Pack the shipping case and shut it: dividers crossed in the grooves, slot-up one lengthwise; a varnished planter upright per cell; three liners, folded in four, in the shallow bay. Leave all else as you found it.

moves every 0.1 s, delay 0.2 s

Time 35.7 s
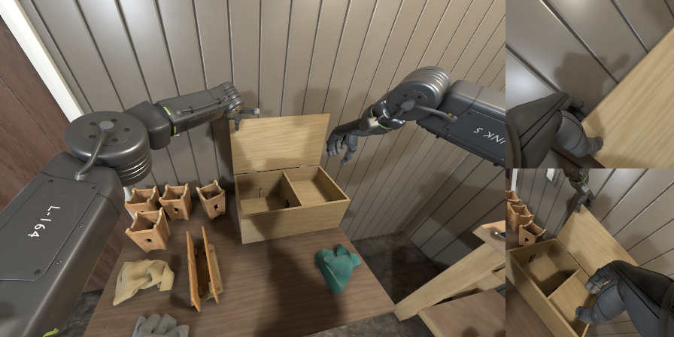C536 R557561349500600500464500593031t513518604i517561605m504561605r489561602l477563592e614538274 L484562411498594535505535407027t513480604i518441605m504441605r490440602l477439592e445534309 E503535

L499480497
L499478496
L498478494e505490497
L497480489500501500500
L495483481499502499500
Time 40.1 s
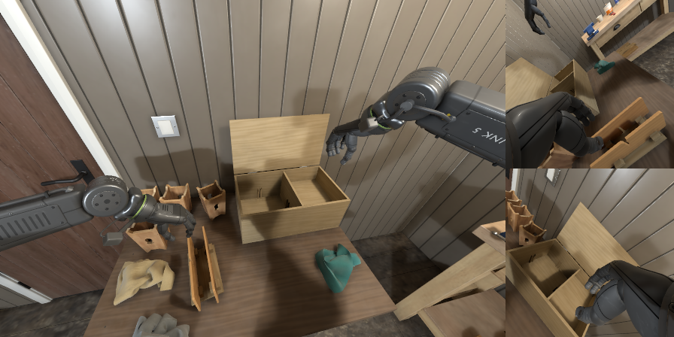C536 R557561350500600500464500593031t513518604i517561605m504561605r489561602l477563592e614538274 L451605319500600499407500462027t513480604i518441605m504441605r490440602l477439592e375554261 E503535

hold
E500509
E500532
E500561
E500579
E500576
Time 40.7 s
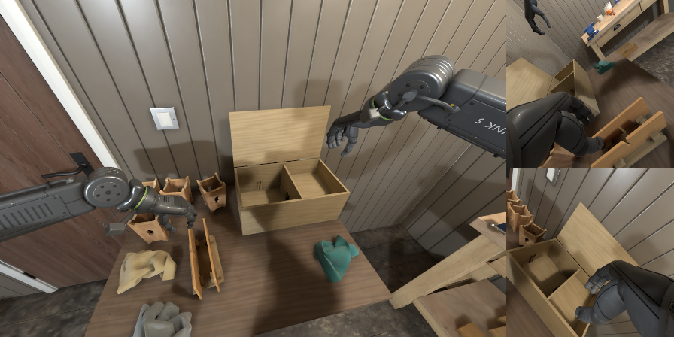C542 R557559351500600500465500593031t513518604i517561605m504561605r489561602l477563592e614536275 L451603320500600499407500462027t513480604i518441605m504441605r490440602l477439592e375552262 E503542

E500553
hold
hold
hold
hold
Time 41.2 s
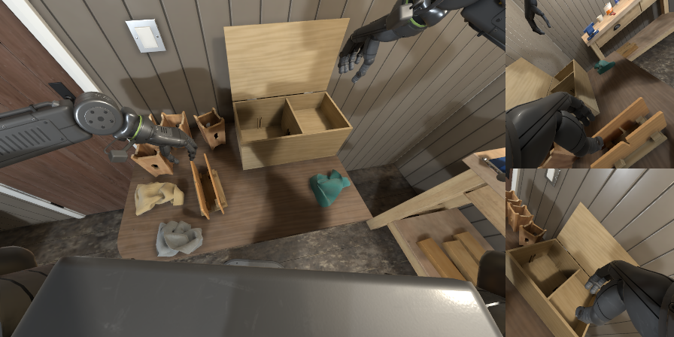C557 R558554354500600500465500594031t513518604i517561605m504561605r489561602l477563592e614531278 L451598323500600499407500463027t513480604i518441605m504441605r490440602l477439592e375547266 E503557

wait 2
L500504499
L500509499r500501500l500501500
L500516500t500495500i500502500m500501500
L499522501501500500500t500499500i500501500e502499504
L499529502t500497500i500502500e502501507
